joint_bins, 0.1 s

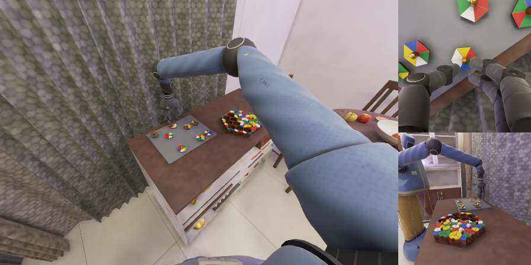R joints 101 4 -118 61 -71 22 70, 948 35 65, 0 1 -100, 21 98 1, 15, tips 0 -19 177, 15 18 178, -15 18 178. Torso joints 660. Base. Head -10 42. Camera 141 -17 662, 73 -13 -67, -17 -98 0

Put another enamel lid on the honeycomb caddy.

126 128 128 127 129 127 128 14 128 127 129 128 127 129 128 127 129 128 128 128 128 128 128
